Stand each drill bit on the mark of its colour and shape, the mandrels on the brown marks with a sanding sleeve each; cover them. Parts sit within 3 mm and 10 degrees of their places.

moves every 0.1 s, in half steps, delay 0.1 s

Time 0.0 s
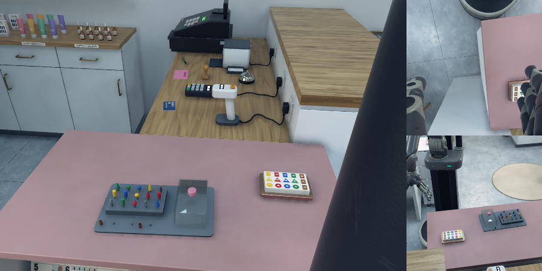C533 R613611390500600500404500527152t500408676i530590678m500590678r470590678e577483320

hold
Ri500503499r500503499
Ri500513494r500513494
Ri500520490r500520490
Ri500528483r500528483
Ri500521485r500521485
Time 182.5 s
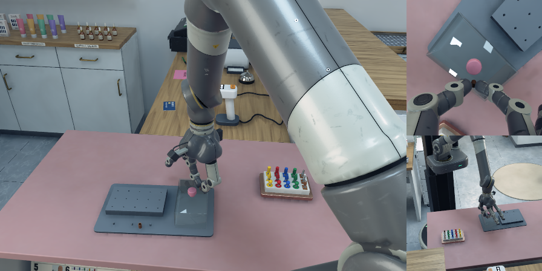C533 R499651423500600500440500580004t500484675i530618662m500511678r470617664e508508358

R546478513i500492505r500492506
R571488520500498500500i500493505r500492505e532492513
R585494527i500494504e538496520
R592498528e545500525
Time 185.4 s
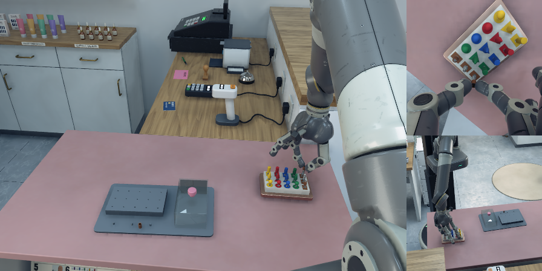C533 R578653447500600500438500578004t500484675i530600674m500511678r470601674e550518379

R500506500
R500506500
hold
hold
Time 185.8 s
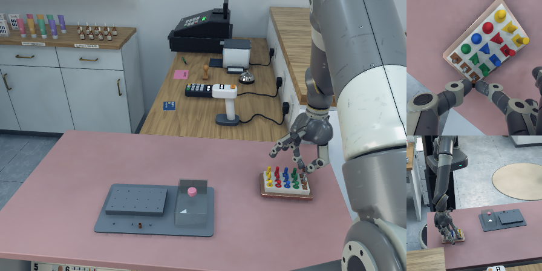C533 R578655447500600500438500578004t500484675i530600674m500511678r470601674e550519379

hold
R498504500
R498510500
R498512502
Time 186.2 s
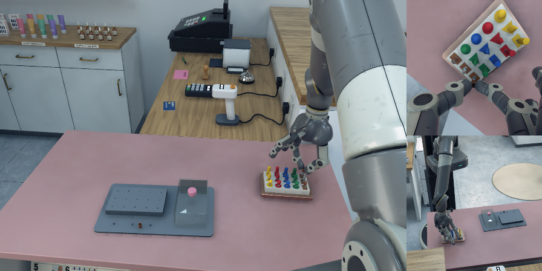C533 R577655447500600500438500578004t500484675i530600674m500511678r470601674e550520380

R500510502
hold
hold
hold
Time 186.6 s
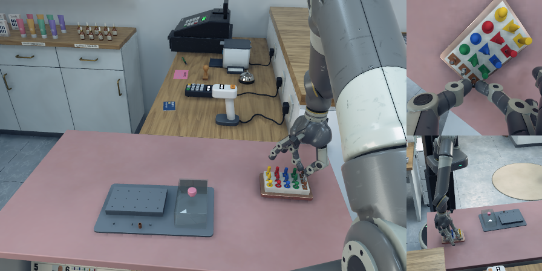C533 R577657447500600500438500578004t500484675i530600674m500511678r470601674e550521380

hold
Rt500503499m500496498
Rt500499500m500499500
Rt500498500m500502500
Rt500497500m500503500
Rt500496500m500504500
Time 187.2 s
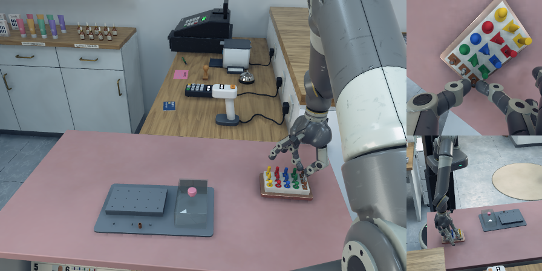C533 R577657447500600500438500578007t500482676i530600674m500513678r470601674e550520380

Rt500497500m500503500
Rt500499500i500512493m500504500r500512493
Ri500516490r500516490
R500492500i500516489r500518487
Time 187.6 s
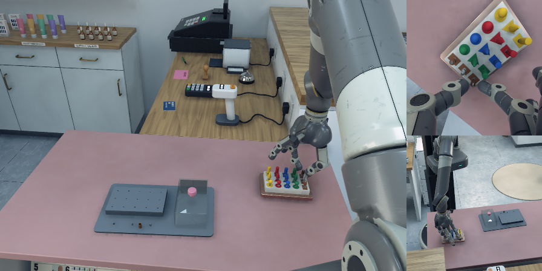C533 R577657447500600500438500578014t500480676i530605671m500517678r470607671e550520380

R500478500i500514490
R492460497500498500500i500510493r500509493
R477446491500492500500i500506495
R452448481500484500500i500502498
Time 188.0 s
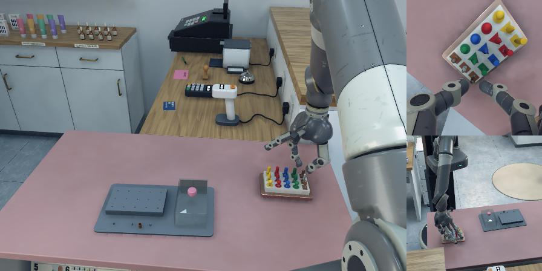C533 R576651447500600500436500577015t500480676i530623659m500518678r470622659e549515376

R424464470500480500500i500503497r500501499
R407482464498480500500e450466469
R403494463498480500500
R401498463500480500500i500504496
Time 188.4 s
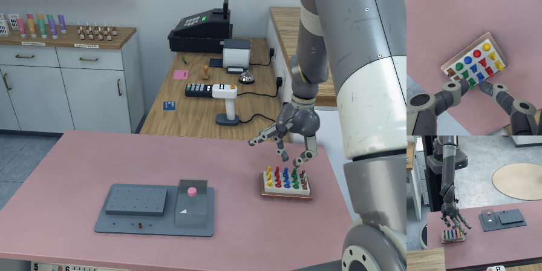C533 R559644440500600500426499567015t500480676i530622659m500518678r470624657e540507369

R403500463500480500500
R403500463498480500500
R401500463498480500500i500504496
R401500461500480500500
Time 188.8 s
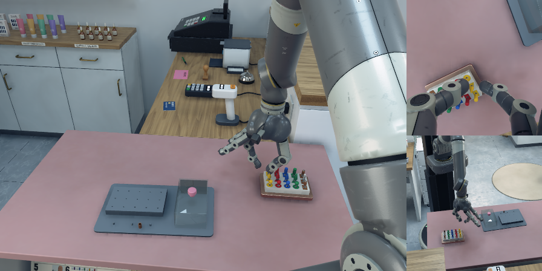C533 R538644432500600500416500555015t500480676i530622659m500518678r470624657e531502363

R403498461500480500500
R401498463500480500500
R401502463498480500500e453496475
R403500463498480500500
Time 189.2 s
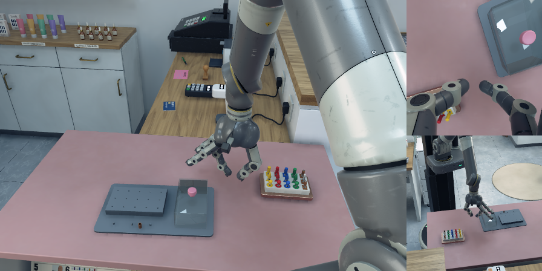C533 R516644423500600500409500541015t500480676i530622659m500518678r470624657e522500358

R403500461500480500500
R403500461500480500500
R401500461500480500500
R401500463500478500500
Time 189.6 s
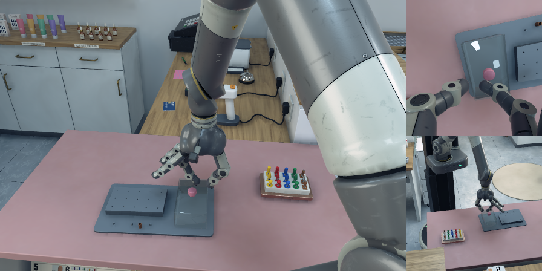C533 R494644415500600500404500527015t500480676i530622659m500518678r470624657e513500352

R403498463500480500500
R405500464500480502500
R409502464500480502500
R420504469500484500500
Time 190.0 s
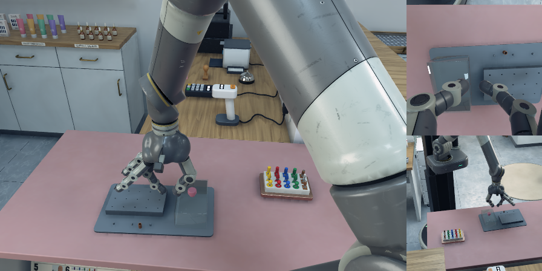C533 R473644407500600500401500511015t500480676i530622659m500518678r470624657e505502348

R430510472500486500500e464516486
R447520480500488502500e469520495
R466530488500490502500
R483528496
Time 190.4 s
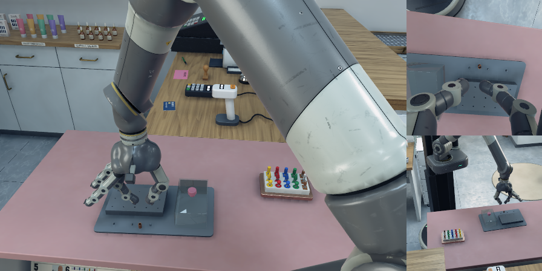C533 R459647401500600500400500501015t500480676i530622659m500518678r470624657e498506347

R496522496500498500500
R500514498
R500506500
hold
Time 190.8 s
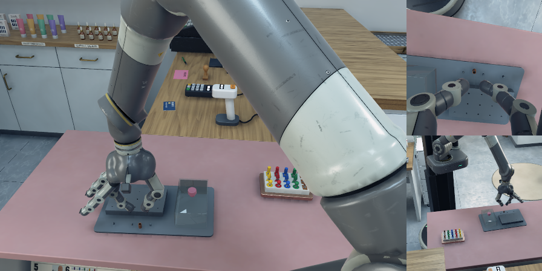C533 R458651401500600500400500499015t500480676i530622659m500518678r470624657e496508348

hold
hold
R500506502
R502514502498500500500
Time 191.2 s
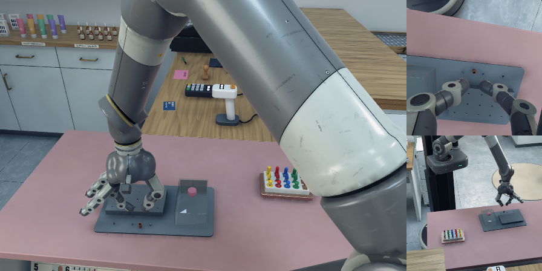C533 R458652401500600500400500499015t500480676i530622659m500518678r470624657e496508348

R502530502
R500542500
R500548500
R500544500
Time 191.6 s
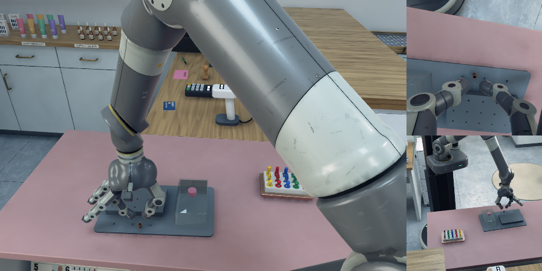C533 R458660401500600499400500499015t500480676i530622659m500518678r470624657e494514352

R500534500
R500524500
R500514500
R500508500
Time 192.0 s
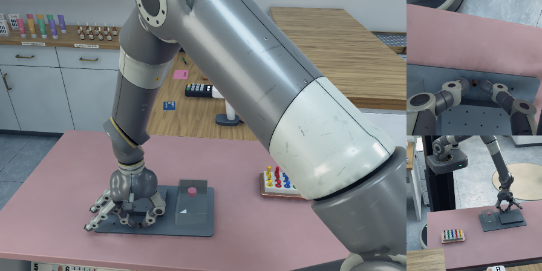C533 R458666401500600499400500499015t500480676i530622659m500518678r470624657e493518354

R502506500
hold
Rt500498501
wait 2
Rt500503501i500503497m500495500
hold
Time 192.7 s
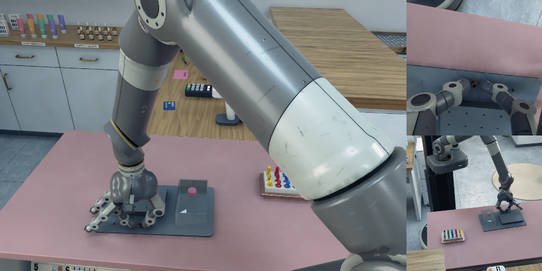C533 R458667401500600500400500499014t500482675i530622659m500518678r470624657e492518354

Rt500504501m500495500
R500502500t500505500m500495500
Rt500501500m500498500
Rt500503498i500502498m500494497r500498502
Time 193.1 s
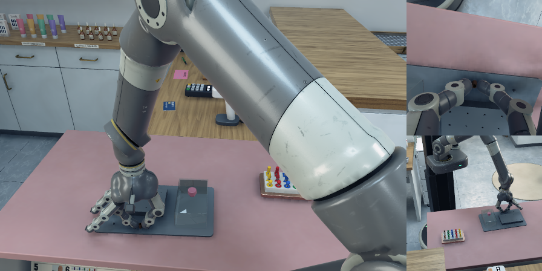C533 R458667401500600500400500499006t500485676i530621660m500514679r470624657e492518354

Rt500504498i500498502m500492496r500493506
Ri500495504
R498494500t500506498i500494505r500492506
R500480500500498502500i500494504m500493498r500492506
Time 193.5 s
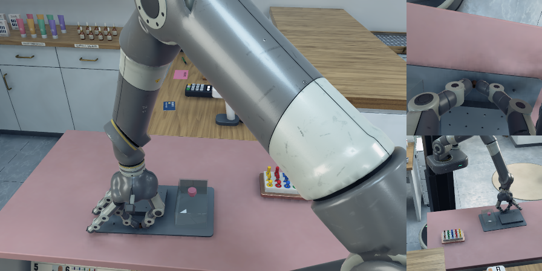C533 R458667401500600500400500499005t500485676i530617664m500512678r470618662e493518354

R506458501500496502500i500495504r500492506
R519438506500492500500i500496503r500492505
R538430512500490500500i500495503m500492497r500493504
R563434521500488500500i500499501r500495503
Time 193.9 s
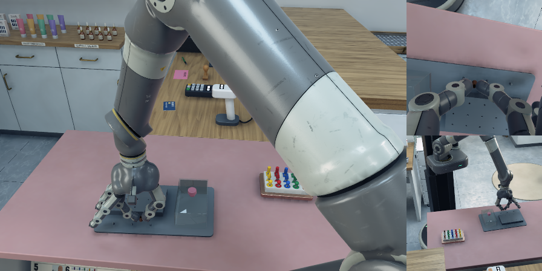C533 R461656402499600500400499495004t500485676i530612668m500513678r470608669e499509352

R582448527500486498500r500494503e554458498
R592462530498486498500e553468504
R596476532498486500500
R599484535500488500500r500498501
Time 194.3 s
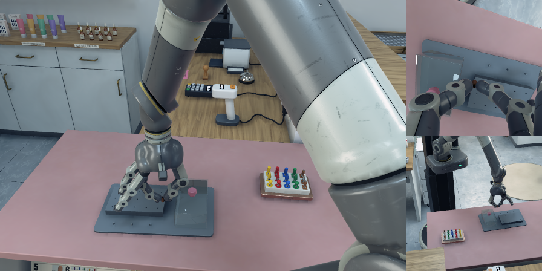C533 R479646408499600500401499484004t500485676i530609669m500513678r470602673e512501353

R600492533500488498500
R600496533500486498500
R600500533500486500500
R600500533500488500500
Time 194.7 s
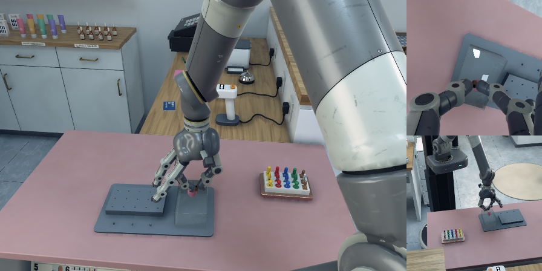C533 R501644415500600500403500474004t500485676i530610669m500513678r470601673e525499357

R600500533500488498500
R600500533500486498500e548502517
R600500533500486500500e550504517
R600500533500488500500
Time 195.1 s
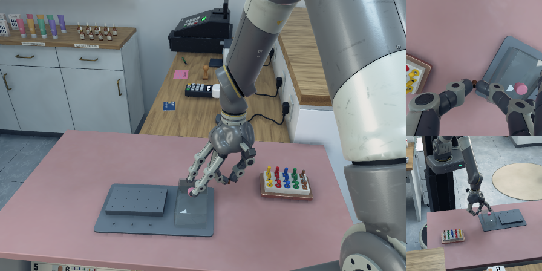C533 R523644423500600500407500464004t500485676i530610669m500513678r470601673e537499361

R600500533500488500500
R598500533500486500500
R600500533500486498500
R600500533502488498500
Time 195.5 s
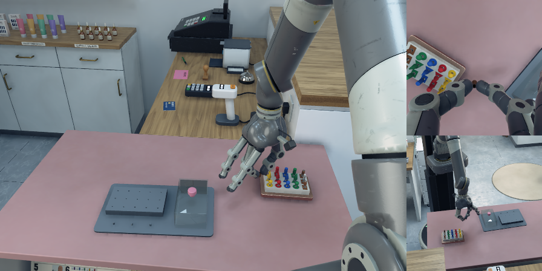C533 R545644430500600499411499454004t500485676i530610669m500513678r470601673e550502365

R598502531502488500500
R592502530500488500500
R583506527500488500500
R571514522500490500500e534524516
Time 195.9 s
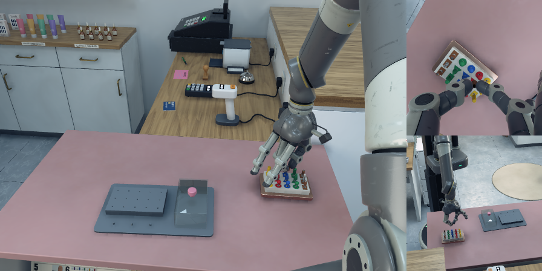C533 R566645437500600499416500446004t500485676i530610669m500513678r470601673e562506368

R552522516502492500500
R534530512502494498500
R519530506
R508524503500498500500
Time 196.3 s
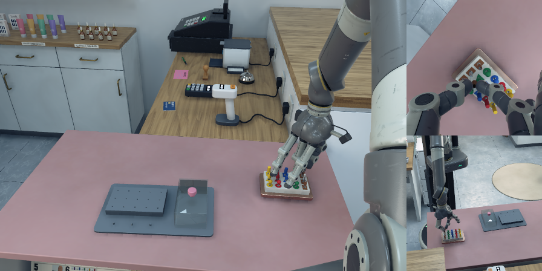C533 R576650440500600500419500441004t500485676i530610669m500513678r470600673e566511372

R502514500
hold
hold
hold
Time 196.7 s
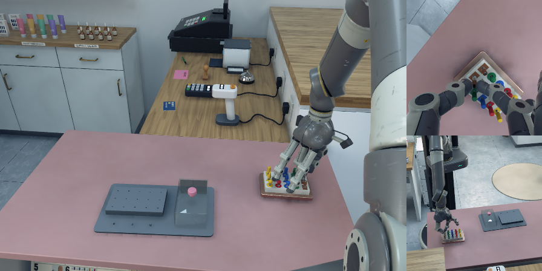C533 R577653440500600500420500441004t500485676i530610669m500513678r470601673e566512373

hold
R500500502
R498502502
R498506500
R500506500
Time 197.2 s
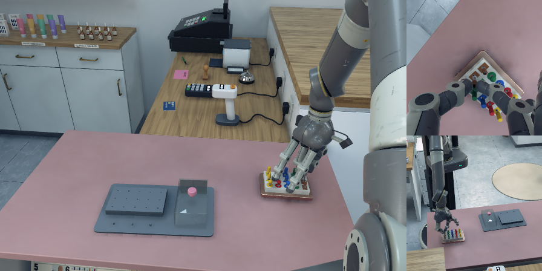C533 R577653440500600500420500441004t500485676i530610669m500513678r470601673e566513373

R500506500
R500506500
hold
hold
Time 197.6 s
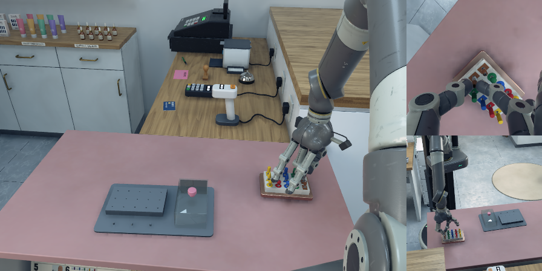C533 R577654440500600500420500441004t500485676i530610669m500513678r470601673e566513374

hold
R500504500
R500510500
R500512500
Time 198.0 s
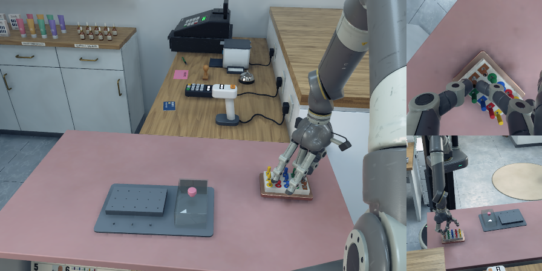C533 R577655440500600500420500441004t500485676i530610669m500513678r470601673e567514374

R500510502
hold
hold
R500500498
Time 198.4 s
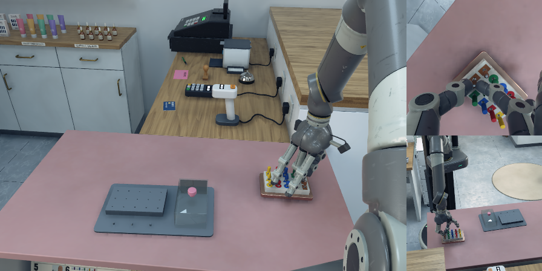C533 R577657441500600500420500441004t500485676i530610669m500513678r470601673e567515375

hold
hold
Rt500503499i500501499m500494498
Rt500501499i500501500m500498499
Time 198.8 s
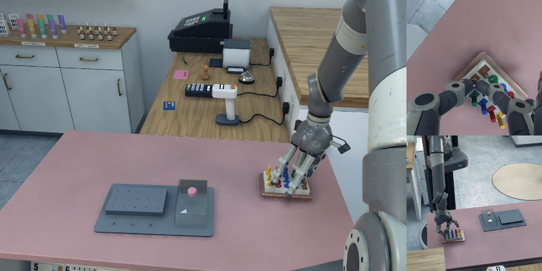C533 R577657440500600500420500441004t500485676i530609669m500513678r470601673e567515375

Rt500499500m500501500
Rt500498500i500501499m500502500
Rt500497500m500503500
Rt500496500m500504500
